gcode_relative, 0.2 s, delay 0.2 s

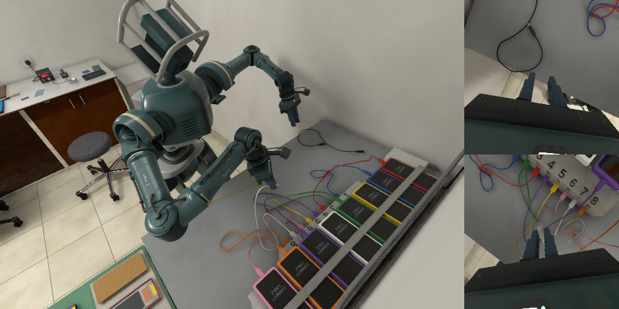R 457 -75 169, 29 17 -94, 50 -87 -1, 11. L 380 357 121, 34 -4 -94, -12 -99 0, 27. Base. Camera 660 -546 766, -45 60 -66, 85 52 -10

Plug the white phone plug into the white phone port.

T1 G91 G1 X32.5 Y4.7 Z0.2 A0.0 B-0.2 C-14.7 S0.2
